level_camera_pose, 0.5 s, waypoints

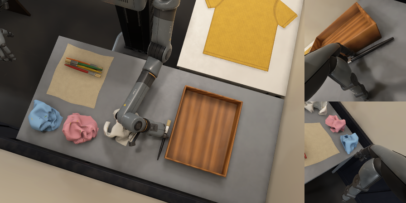R -649 964 456, 0 100 0, 13 0 -99, 96, tips 17 -13 122, 29 106 123, 6 107 125, -18 107 121. L 19 1148 75, 0 100 -1, -99 0 12, 71, tips 17 13 122, 29 -105 124, 6 -44 75, -13 -40 66. Base. Camera 1165, 0 98 20, 100 0 0
R338741364500600500513500401096t500500500i500500500m500500500r500500500 L505787269500600499401500512071t500500500i500500500m500500500r500500500 B500500500

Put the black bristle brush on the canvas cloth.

L505787269500600499401500512043t500479495i498518498m500500499
